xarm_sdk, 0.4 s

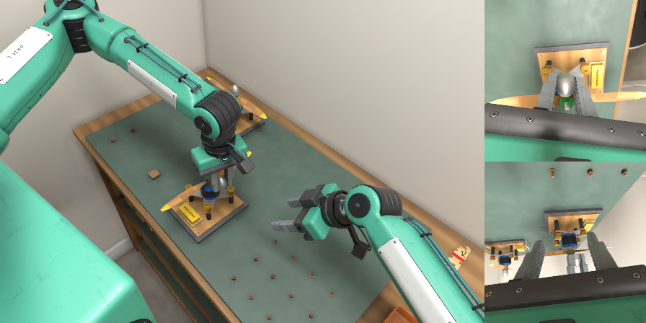R 489 -143 157, -5 70 -71, -100 -6 1, 60. L 471 22 153, 0 0 -100, -90 43 0, 24. Base. Camera 109 -305 769, 54 40 -74, 61 -79 1
right.set_servo_cartesian([489.4, -143.5, 156.7, 179.3, 44.8, -86.8])
right.set_gripper_position(466)
left.set_servo_cartesian([470.7, 22.4, 153.1, -179.7, -0.2, -115.3])
left.set_gripper_position(187)
base.move(0.0, 0.0, 0.0)

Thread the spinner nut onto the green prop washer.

right.set_servo_cartesian([473.5, -47.6, 128.6, 179.5, 66.3, -95.7])
left.set_servo_cartesian([480.5, 71.3, 176.4, -180.0, 0.0, -104.4])
left.set_gripper_position(2)
base.move(0.0, -0.1, 0.0)
